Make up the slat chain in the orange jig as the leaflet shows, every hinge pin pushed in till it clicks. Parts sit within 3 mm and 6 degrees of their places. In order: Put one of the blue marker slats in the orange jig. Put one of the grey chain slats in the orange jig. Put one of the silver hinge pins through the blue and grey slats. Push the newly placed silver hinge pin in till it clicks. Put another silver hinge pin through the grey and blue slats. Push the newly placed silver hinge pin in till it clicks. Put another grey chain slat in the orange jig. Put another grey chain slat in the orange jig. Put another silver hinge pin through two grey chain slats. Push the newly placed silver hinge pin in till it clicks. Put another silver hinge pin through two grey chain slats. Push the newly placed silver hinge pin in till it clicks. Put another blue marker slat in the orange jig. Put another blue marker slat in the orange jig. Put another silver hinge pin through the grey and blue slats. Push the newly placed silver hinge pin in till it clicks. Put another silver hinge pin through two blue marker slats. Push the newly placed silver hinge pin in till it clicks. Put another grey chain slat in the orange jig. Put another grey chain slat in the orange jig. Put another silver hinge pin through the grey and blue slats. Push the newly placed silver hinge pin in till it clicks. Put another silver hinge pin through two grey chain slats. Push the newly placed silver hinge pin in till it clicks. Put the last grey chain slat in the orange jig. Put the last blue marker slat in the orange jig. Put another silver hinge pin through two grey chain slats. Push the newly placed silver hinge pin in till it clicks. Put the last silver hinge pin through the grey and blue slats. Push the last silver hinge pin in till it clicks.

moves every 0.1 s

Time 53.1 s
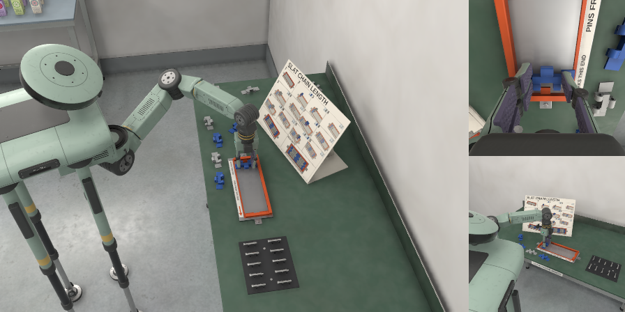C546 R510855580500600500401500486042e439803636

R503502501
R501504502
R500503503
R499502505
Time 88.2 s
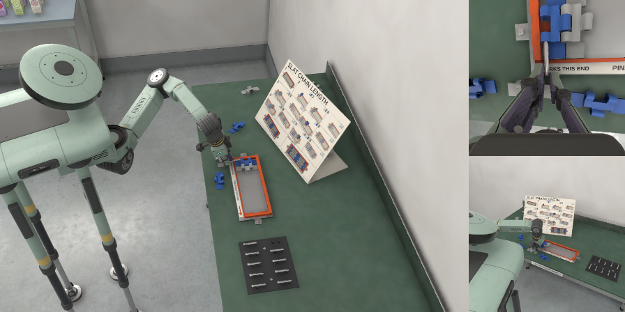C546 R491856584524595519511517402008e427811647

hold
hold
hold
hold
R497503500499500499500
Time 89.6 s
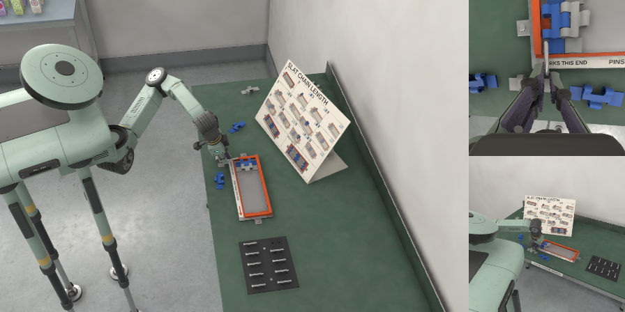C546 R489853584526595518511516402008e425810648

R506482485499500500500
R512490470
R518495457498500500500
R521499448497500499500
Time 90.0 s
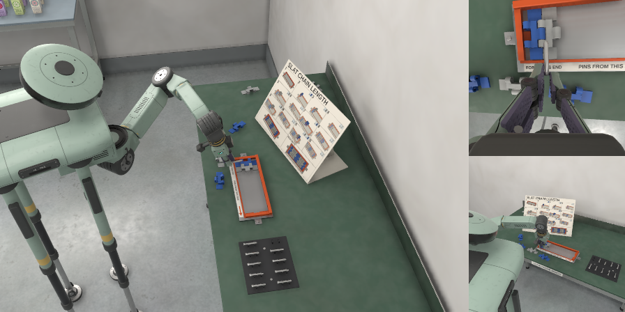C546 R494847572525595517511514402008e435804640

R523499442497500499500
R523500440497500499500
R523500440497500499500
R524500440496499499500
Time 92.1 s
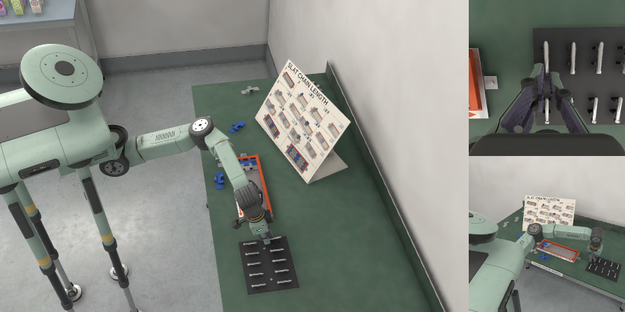C546 R525855492527596504513500401008e472808572

R500506500
R500504500
hold
hold
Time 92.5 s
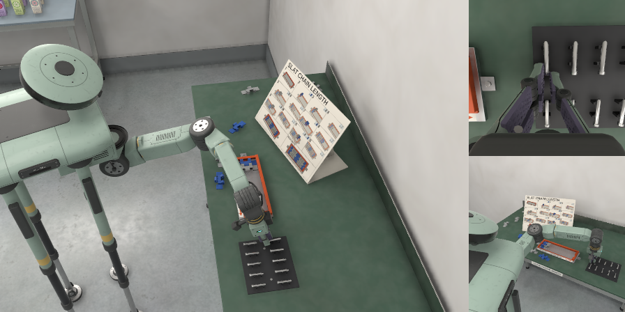C546 R525857492527596504513500401008e472809572

hold
R500500500500500500510
R500500500500500500508
hold
hold
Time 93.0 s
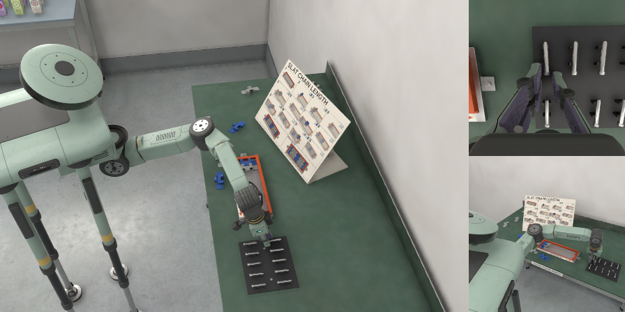C546 R525857492527596504513500401016e472809572

hold
hold
R500496500500500500504
R500492500
R500490500
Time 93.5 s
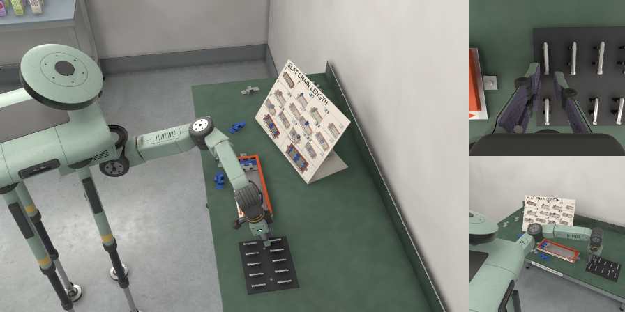C546 R525855492527596504513500401020e472808572

R500491500500499499500
R500499500
R500507500
hold
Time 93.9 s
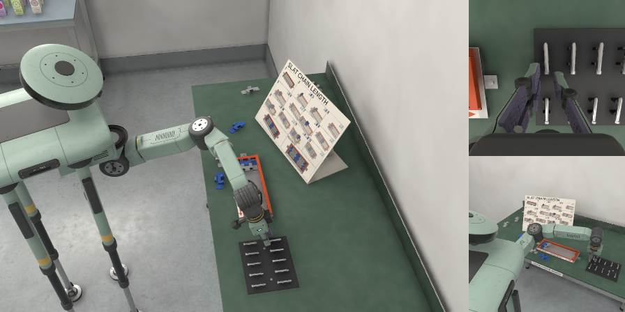C546 R525856492528596504514500401020e472808572

R500503500
hold
hold
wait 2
R500503500
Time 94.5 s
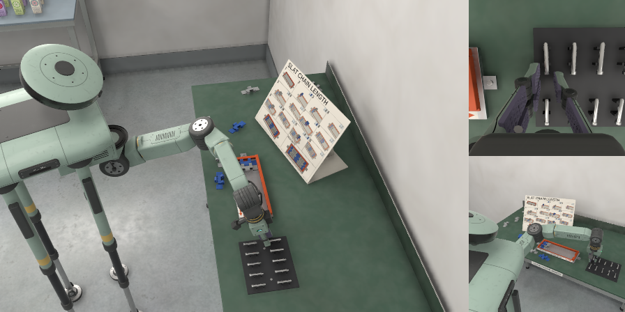C546 R525856492528596504514500401020e472808572

R500505500499499500497
R500505500
hold
hold
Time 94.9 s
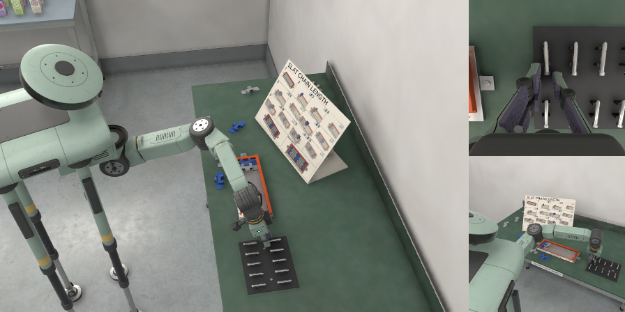C546 R525857492528596503515499401017e472809572

R500500500501500500483
hold
hold
hold
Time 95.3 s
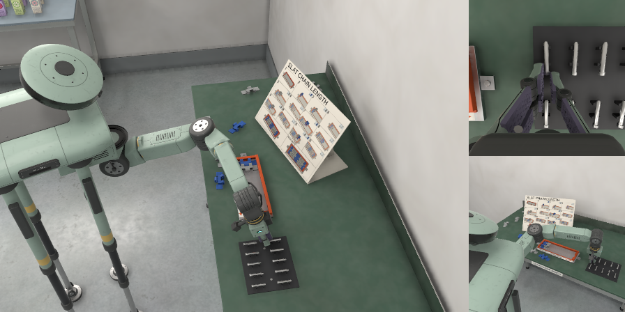C546 R525858492528596504515500401008e472809572

hold
hold
hold
hold
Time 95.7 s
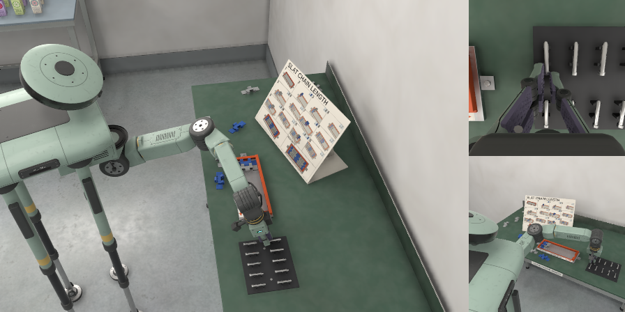C546 R525857492528596504515500401008e472809572

R500486500
R500473501
R497478507
R494493515
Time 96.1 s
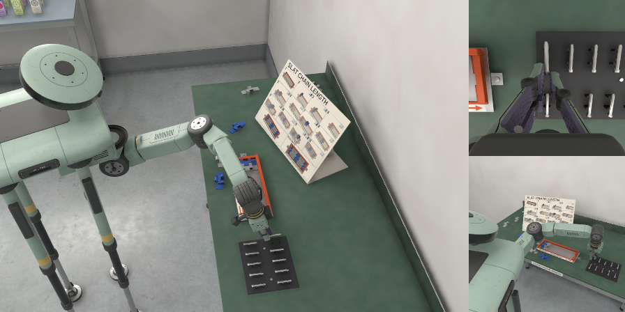C546 R524850493528596504515500401008e471805572

R489500530501500501500
R483500544502500501500
R479500553503500501500
R477501558503500501500
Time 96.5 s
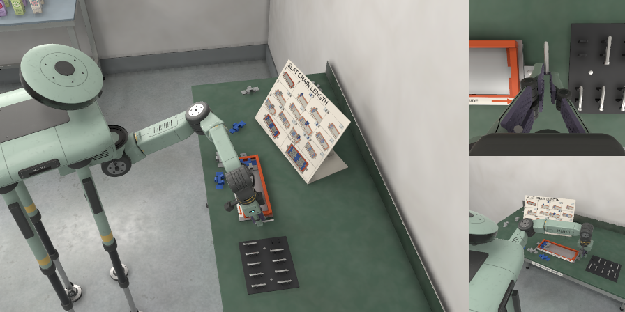C546 R518850510528596506515502401008e468803589

R477501560503500502500e482499554
R477501559504501502500
R476501559504501502500
R475500561504500501500
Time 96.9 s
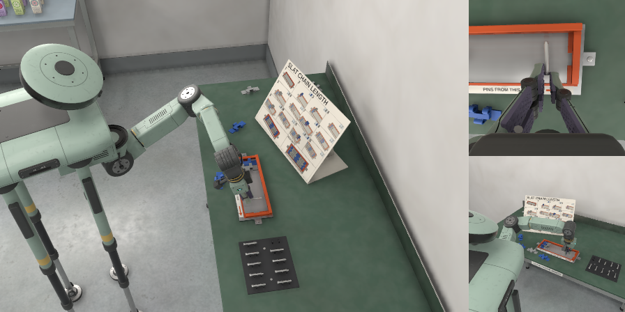C546 R509850532527596510514506401008e459802612

R476500561503500501500
R477501560503500502500
R476501561504500502500
R477500558504500501500
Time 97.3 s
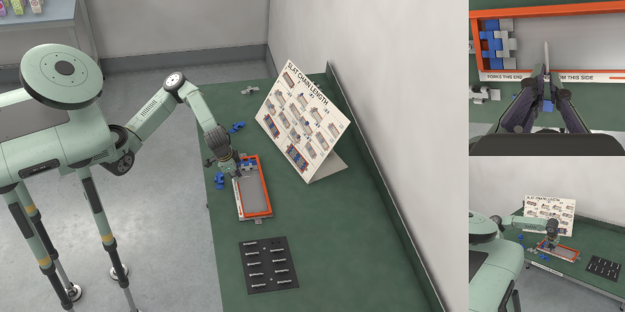C546 R498850561526595514513511401008e443803632

R478501556503500501500
R480503550503500501500e461512531
R486505537
R491506523
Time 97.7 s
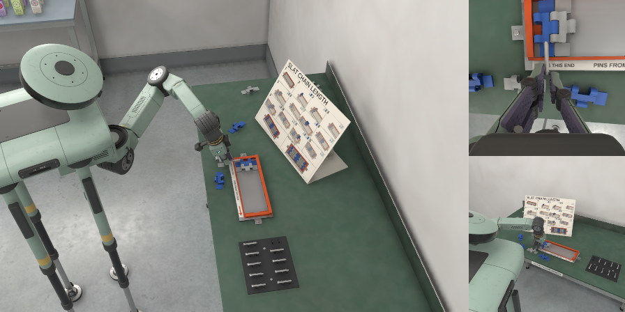C546 R490851581526595517513515402008e426807646

R496510511501500501500
R499514503
R500513500
R500509499
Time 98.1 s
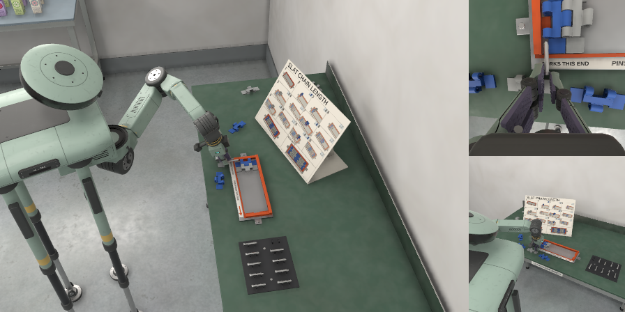C546 R489856584525595518513516402008e425810648

R500504500
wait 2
R501503500
R503504500500501500500
R505504500
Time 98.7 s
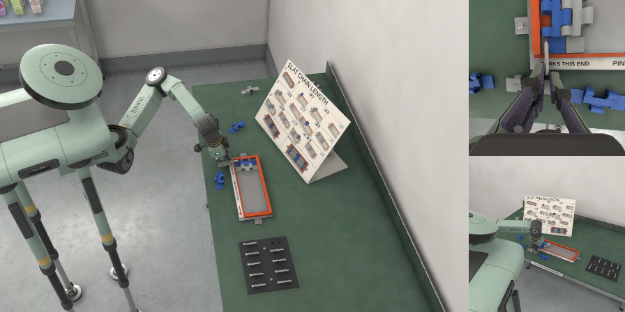C546 R489857584525595519512516402008e425810647

R507504501
R507504501
R505501501
R505499501
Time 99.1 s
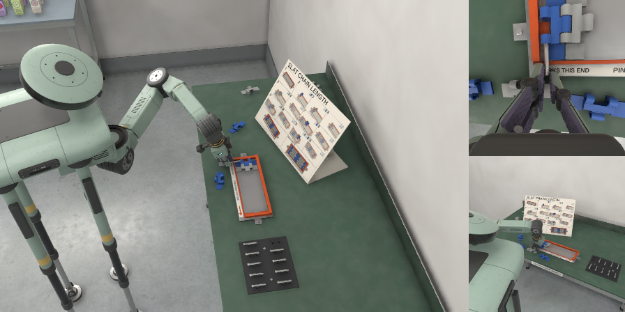C546 R492858584525595518512516402008e426811647

R506500501
R506500501
R505500501
R504500501
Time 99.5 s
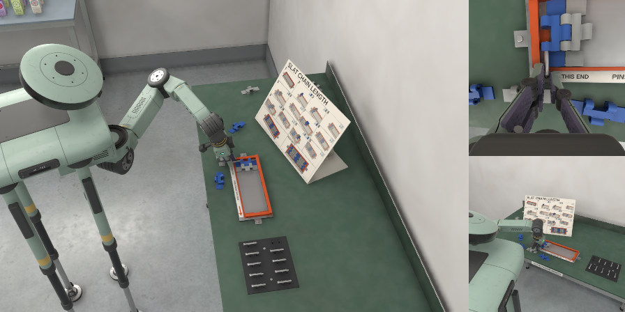C546 R494858585525595518512516402008e427811647

hold
R500500500500500500500
R500500500500500499500
hold
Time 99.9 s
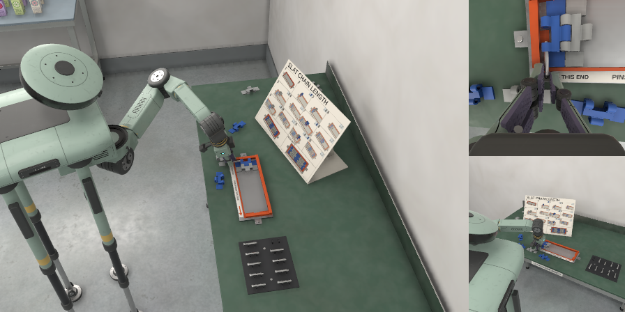C546 R494858585525595518512516402008e427811647

hold
hold
hold
R501500500500500500510
R501500500500500500506
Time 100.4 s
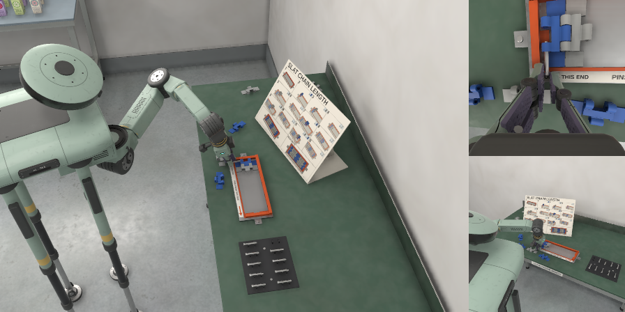C546 R494857585525595518512516402009e427811647

hold
R500501500
R499501500
R492501499496499505500
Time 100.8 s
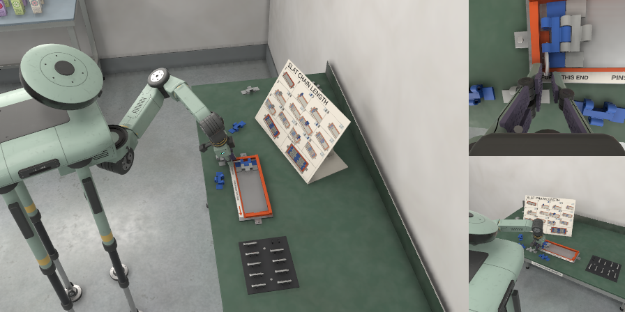C546 R494857584525595518512515402014e427811647

R483501497491498512500
R487500494488497516500
R498498489487497517500e513506495
R505498490490498513500e511496493
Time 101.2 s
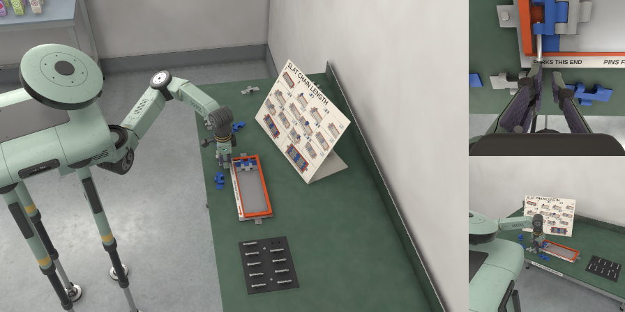C546 R490857581502600501514501401014e429814647

R506498496e503489495
R505498500e500491497
R505497501
R508497502
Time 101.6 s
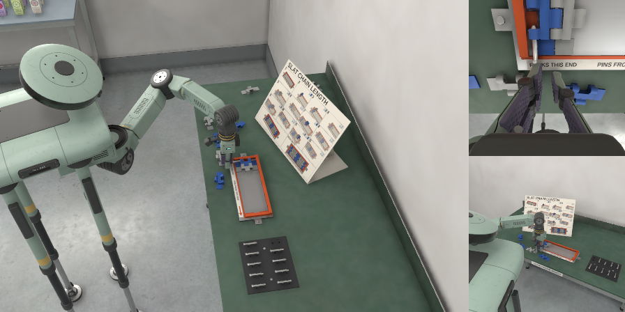C546 R492856581500600500514500401014e430811645

R511498502
R512500502
R514500502
R515500503
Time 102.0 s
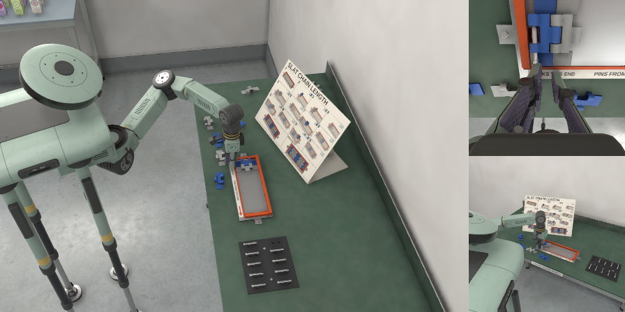C546 R496856582499600500514500401014e432810644

R514501503500500499500
R510501503
R506501502
hold
hold
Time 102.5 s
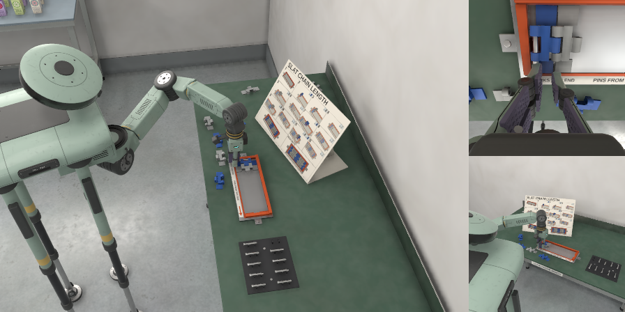C546 R498856582499600499515500401014e434811643

R500499500
R496495497
R496485492
R499477484500500498506
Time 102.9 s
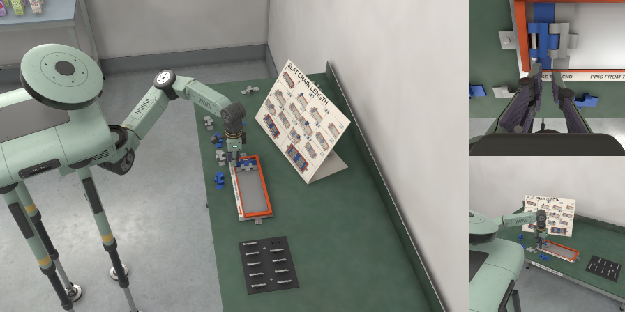C546 R497853581500600500514500401014e433809642

R502481469501500497500
R503491457501500496500
R504497447501500495500
R504499442500500495500
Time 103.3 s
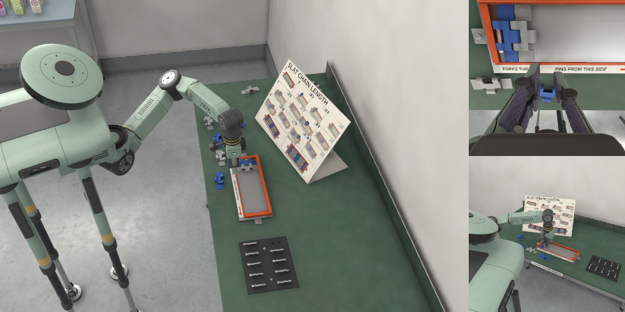C546 R498847564505600501515500401020e441803634

R505500440500500495500
R505500441501500495500e533500463
R505500439500500494500e534503459
R505500439500500494500e529498457
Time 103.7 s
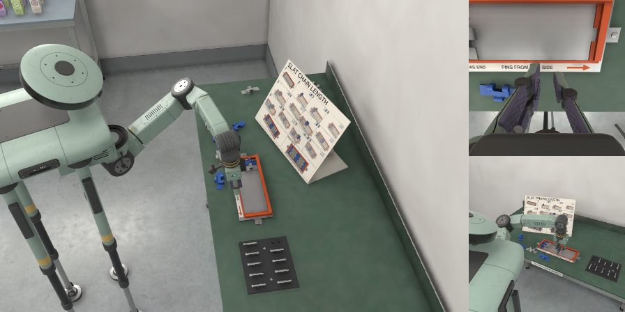C546 R500847538513599502515500401020e455802617

R505500441500500494500
R505499440500501494500e524501451
R505499441500501495500e524509449
R505501441500500495500e519505447
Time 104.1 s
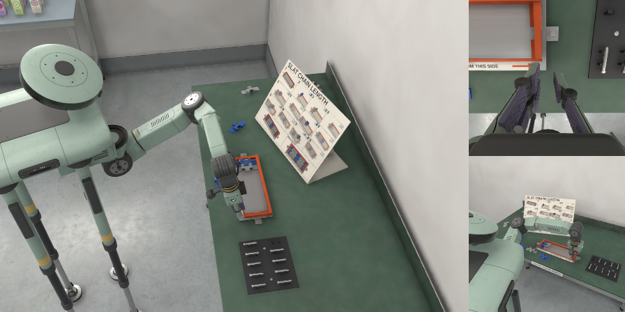C546 R502847512520598503514500401020e466802596

R504504446500500495500e512499451
R503507452500500495500e508500456
R503512466500500496500e506504469
R503517478500500497500
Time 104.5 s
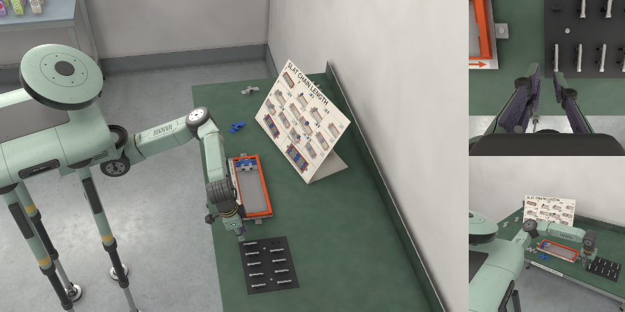C546 R503850492526596504514500401020e470803577

R502517491
R500513498
R500507500
hold
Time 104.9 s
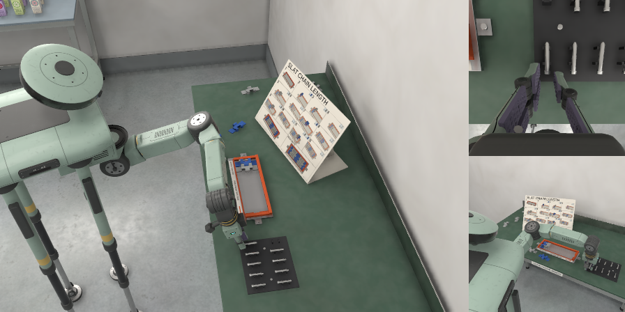C546 R504856489528596504514500401020e471805575

hold
R500500501
hold
R500503500
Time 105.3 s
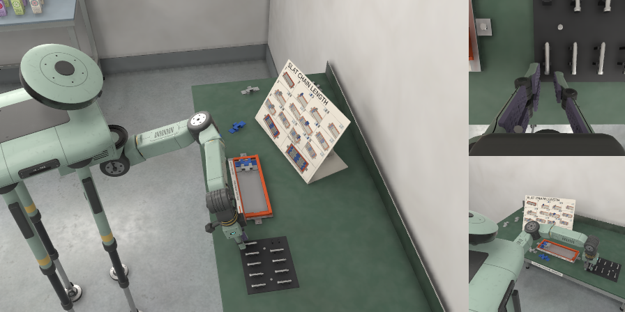C546 R504856489528596504514500401020e471805575

R501506500500500500497
R501505500
R500502500
hold
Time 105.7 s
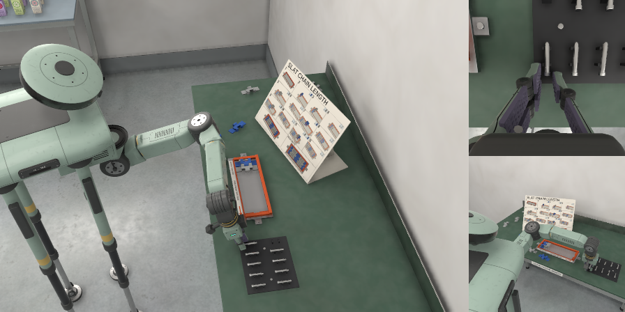C546 R504858489528596504514500401017e471806575

R500500500500500500483
hold
hold
hold
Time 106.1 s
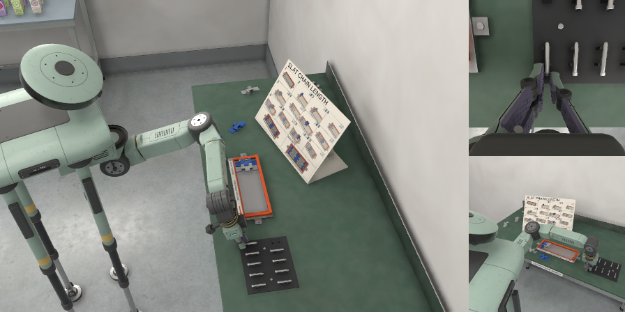C546 R504858489528596504514500401008e471806575

hold
hold
hold
hold
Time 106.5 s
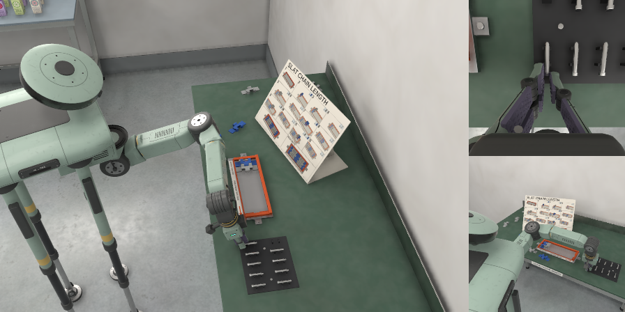C546 R504858489528596504514500401008e471806575

R500486500
R499473501
R498478508
R497493517
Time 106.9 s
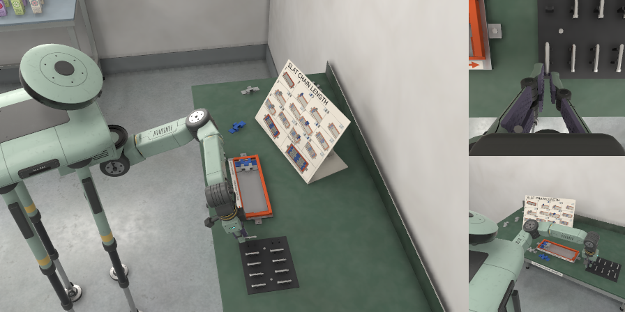C546 R504850491528596504514500401008e470802576

R495501534
R493501549
R491499559
R490500565
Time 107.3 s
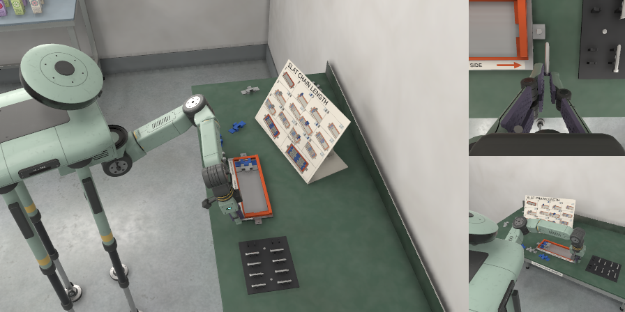C546 R500850513528596503514499401008e466802595

R489501568
R489501568501499501500
R489501567e468512557
R490501566
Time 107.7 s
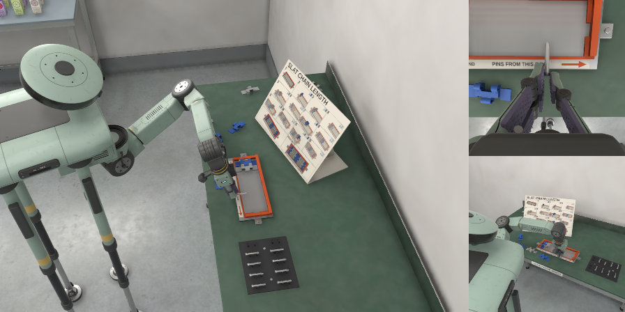C546 R496850542528596503515499401008e454804621

R490501568
R489500566
R490501562
R491503556
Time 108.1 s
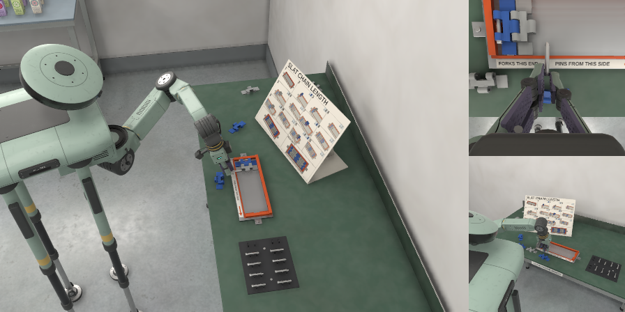C546 R491850569528596504515499401008e435811642

R494504541500499501500
R497506525
R499511512
R500515504
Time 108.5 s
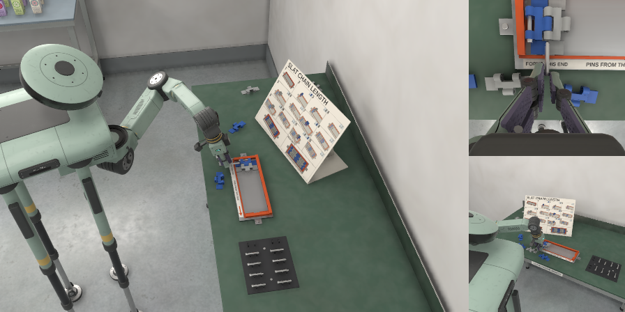C546 R490854578527596504516499401008e425816649

R500513500
R500509499
R500504500
hold
